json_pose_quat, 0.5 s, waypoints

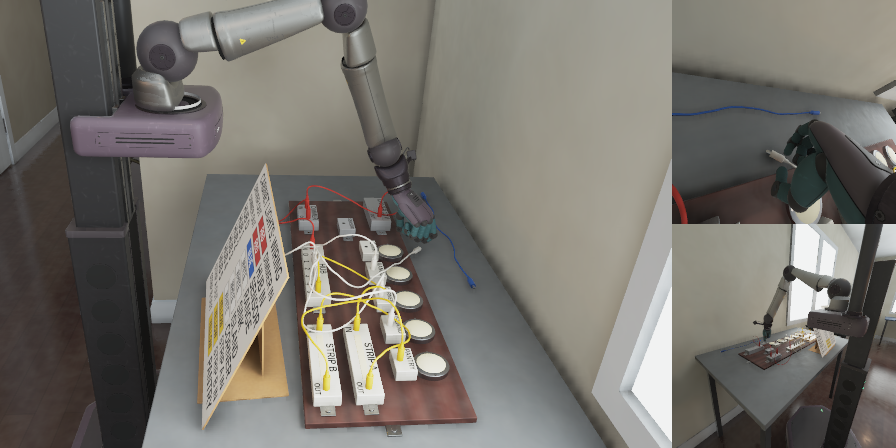R 609 26 833, -6 12 -99, 77 -62 -12, 9, tips 18 30 106, 18 64 108, 6 44 74, -10 40 66, -21 39 60. Base. Camera 253 -1192 1510, 12 88 -46, 99 -10 6
{"arm": {"position": [0.609, 0.026, 0.833], "rotation": [0.066, -0.901, -0.428, 0.004], "gripper": 0.009, "thumb": [0.018, 0.030, 0.106], "index": [0.018, 0.064, 0.108], "middle": [0.006, 0.044, 0.074], "ring": [-0.010, 0.040, 0.066], "little": [-0.021, 0.039, 0.060]}, "base": [0.000, 0.000, 0.000]}

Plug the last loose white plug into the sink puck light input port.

{"arm": {"position": [0.618, 0.016, 0.806], "rotation": [0.114, -0.886, -0.428, -0.139], "index": [0.017, 0.064, 0.108]}}
